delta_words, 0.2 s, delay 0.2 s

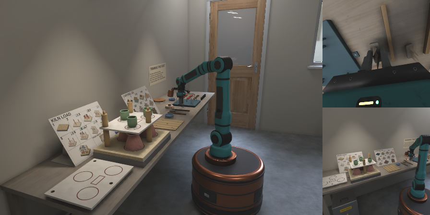R 183 589 2200, 0 100 0, -46 0 -89, 23. Base. Camera 648, -1 27 96, 100 3 0

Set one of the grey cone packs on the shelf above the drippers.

R left 41 up 43 near 96 ccw 6 close 22 B500500500
